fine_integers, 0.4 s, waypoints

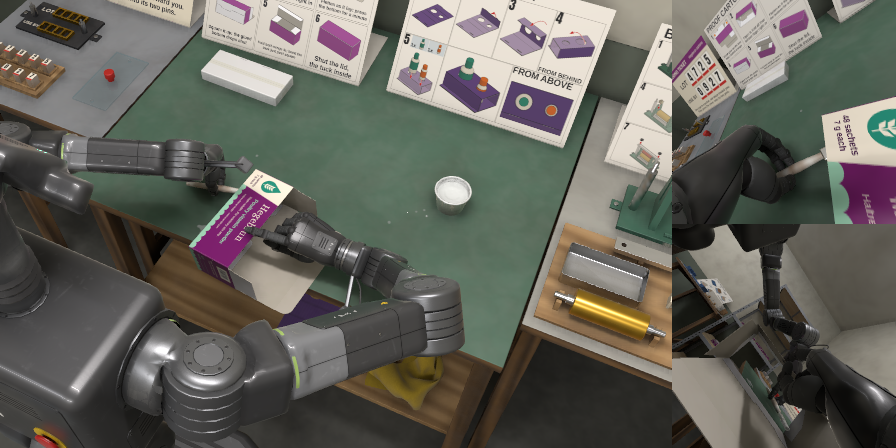R 439 -73 851, 19 82 -55, -25 58 78, 0, tips 32 78 95, 29 110 121, 5 40 64, -10 38 59, -22 37 54. L 522 111 825, 0 0 -100, -93 -37 0, 9, tips 15 -34 125, 24 -57 125, 6 -58 125, -10 -42 56, -22 -42 51. Base. Camera -232 -493 1976, 54 24 -81, 42 -91 1
43917,-7307,85077,-1994,25297,13137,0,3226,7798,9464,2886,10974,12129,539,4042,6417,-988,3751,5871,-2227,3710,5415,52152,11058,82497,26001,-17604,17,854,1452,-3412,12450,2400,-5712,12536,592,-5820,12467,-1005,-4239,5614,-2183,-4155,5061,0,0,0

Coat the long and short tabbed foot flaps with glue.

43942,-7414,84661,-2024,25355,12910,0,3271,7806,9535,2890,9684,12524,539,4044,6410,-979,3790,5914,-2215,3712,5405,52241,11696,82462,26007,-17593,27,0,1679,-4446,12126,2329,-5357,12424,561,-5243,12203,-1054,-4189,5676,-2110,-4074,5126,6,0,0
